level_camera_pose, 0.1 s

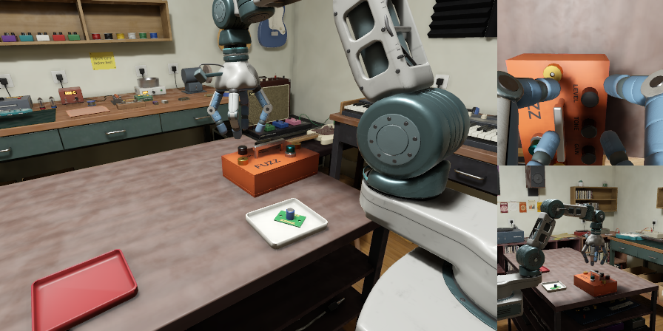R -25 203 697, 3 100 -5, 18 4 98, 68, tips 0 -41 158, 46 0 158, 0 46 158, -46 0 158. Base. Camera 1222, -1 41 91, 100 3 0
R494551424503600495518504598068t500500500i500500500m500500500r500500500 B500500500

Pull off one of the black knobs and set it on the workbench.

R494553426504600495518505598044t500513500i487500500m500487500r513500500
